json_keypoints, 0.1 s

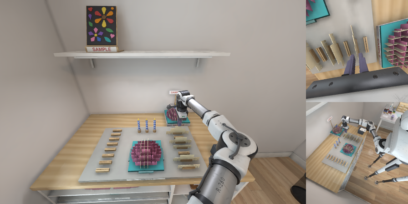R 824 -215 120, 0 -1 -100, 100 0 0, 12. Base. Camera 261 -3 620, 87 -3 -49, -4 -100 0
{"arm": {"points": [823.9, -214.2, 240.2, 807.6, -215.1, 120.2, 840.0, -215.3, 120.2]}, "base": [0.0, 0.0, 0.000]}

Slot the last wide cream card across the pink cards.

{"arm": {"points": [822.9, -212.1, 232.2, 806.7, -213.1, 112.2, 839.1, -213.2, 112.2]}, "base": [0.0, -0.1, 0.000]}
